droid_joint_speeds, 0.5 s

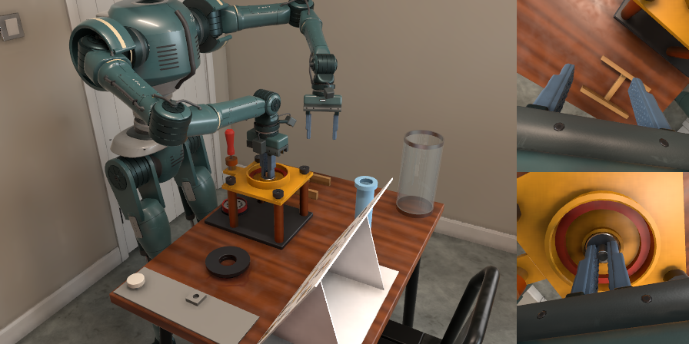R joints 71 17 -92 96 -108 84 -3, 405 -12 175, -1 0 -100, 99 -13 -1, 12. L joints 94 50 -113 103 -87 56 -18, 472 195 222, 10 -24 -96, -93 -38 0, 66. Torso joints 492. Base. Camera 1029 -1023 818, -48 74 -47, 85 53 -4

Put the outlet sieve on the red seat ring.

[0.00, 0.00, 0.00, 0.00, 0.00, 0.00, 0.00, 0.74, 0.00, 0.00, 0.00, 0.00, 0.00, 0.00, 0.00, 0.40, 0.000, 0.000, 0.000, 0.000]
